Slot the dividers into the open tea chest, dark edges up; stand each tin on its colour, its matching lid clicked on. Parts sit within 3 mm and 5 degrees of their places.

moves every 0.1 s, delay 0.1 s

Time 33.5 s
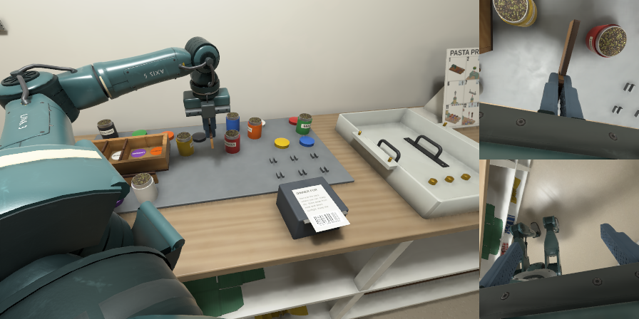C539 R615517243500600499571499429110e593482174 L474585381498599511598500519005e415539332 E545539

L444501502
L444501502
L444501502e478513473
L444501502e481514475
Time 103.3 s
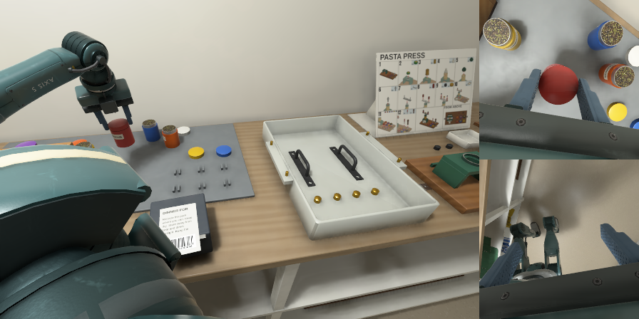C539 R615517243500600499571499429110e593482174 L409577384482594529585500553051e391542299 E545539

L448494482500488500500e493500480
L447498482499488500500e494503480
L447499482500488500500
L447500482500489501500
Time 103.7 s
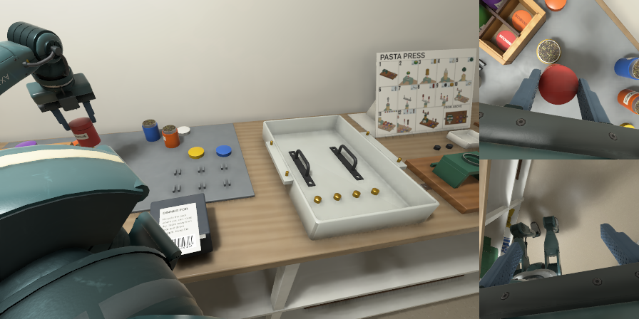C539 R615517243500600499571499430110e593482174 L388574377478594525574500568051e389543291 E545539

L447500482500490501500e496498484
L449501483500490500500e498502489
L458502486500489500500
L469503489500489501500
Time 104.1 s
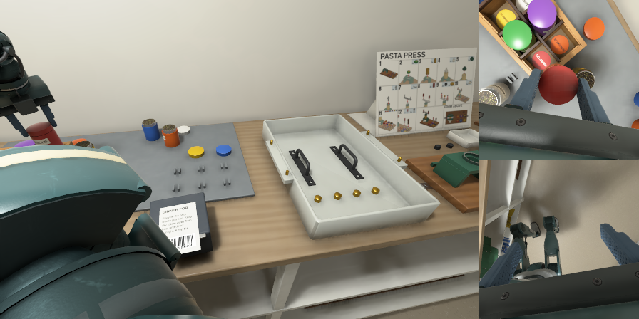C539 R615517243500600499571499430110e593482174 L366574370474594521563499578051e388543286 E545539

L484502494500492501500
hold
hold
hold
